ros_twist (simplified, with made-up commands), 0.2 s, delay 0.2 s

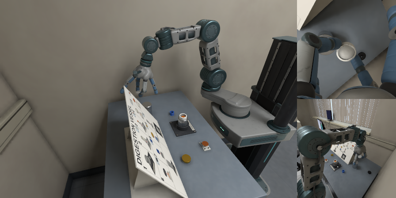R 591 -106 165, 30 1 -95, 22 -97 5, 32, tips 0 -26 157, 98 0 155, 0 25 157, -107 0 151. Base. Camera 588 607 572, -5 -84 -54, -99 11 -7

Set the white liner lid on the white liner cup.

twist: {linear: {x: -0.205, y: 0.118, z: 0.024}, angular: {x: 0.08, y: 0.01, z: 0.30}}
gripper: {position: 0.017}
thumb: {thumb_x: 0.000, thumb_y: 0.000, thumb_z: 0.000}
index: {index_x: 0.000, index_y: 0.000, index_z: 0.000}
middle: {middle_x: 0.000, middle_y: 0.000, middle_z: 0.000}
ring: {ring_x: 0.014, ring_y: 0.000, ring_z: 0.004}
cmd_vel: {linear: {x: 0.000, y: 0.000}, angular: {z: 0.00}}
